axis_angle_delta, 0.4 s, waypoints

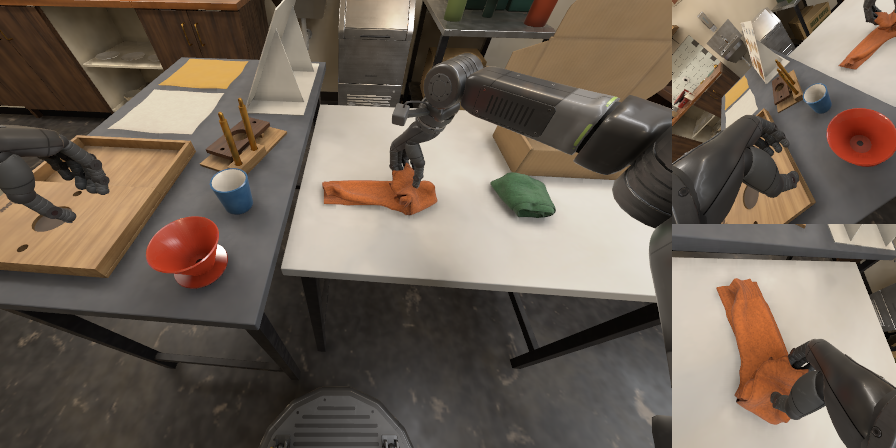R 601 -168 20, -34 -21 -92, 77 49 -40, 29, tips 15 25 124, 21 68 125, 4 68 125, -13 68 122, -28 70 109. L 399 362 162, 0 0 -100, -98 21 0, 39, tips 15 -20 124, 21 -74 125, 4 -73 126, -13 -74 122, -27 -76 109. Base. Head 0 43. Camera 147 2 424, 62 0 -78, 0 -100 0

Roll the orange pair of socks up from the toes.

right position: -2.1 -1.8 2.1; rotation: 0.48 -0.86 -0.17 19.7; gripper: 4.8; thumb: 0.0 -0.9 0.0; index: 0.0 0.9 0.0; middle: 0.0 1.0 0.0; ring: 0.0 1.2 0.0; little: 0.0 1.1 0.0
left position: -0.1 -0.1 0.0; rotation: 0.74 0.31 -0.60 0.2; gripper: 3.9; thumb: 0.0 0.0 0.0; index: 0.0 0.0 0.0; middle: 0.0 0.0 -0.1; ring: 0.0 -0.1 0.0; little: 0.0 0.0 0.0
base: 0.0 0.0 0.0
